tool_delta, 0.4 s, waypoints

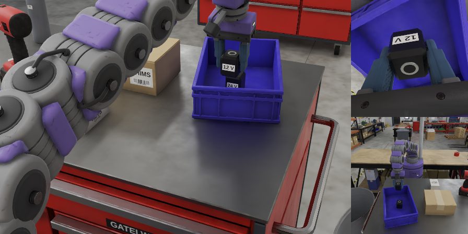R 122 449 948, 6 99 14, -92 0 40, 46. Camera 578, -1 53 85, 100 2 0

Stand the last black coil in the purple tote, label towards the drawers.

R498499536500500500490
